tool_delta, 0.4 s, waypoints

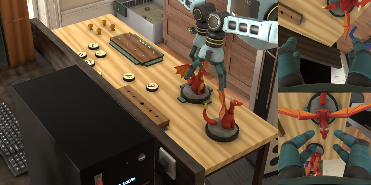R 259 983 1619, 6 100 -3, 85 -4 52, 40, tips 19 -28 131, 19 28 131, -19 27 131, -19 -27 131. L 233 915 1380, -15 97 -18, 88 5 -47, 112, tips 18 66 131, 19 -66 131, -19 -66 131, -19 66 131. Base. Camera 1931, 0 57 82, 100 1 0

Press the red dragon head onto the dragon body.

R602505436499501498560t500467500i500534500m500535500r500466500 L501500500500500500500t500500500i500500500m500500500r500500500 B499500500
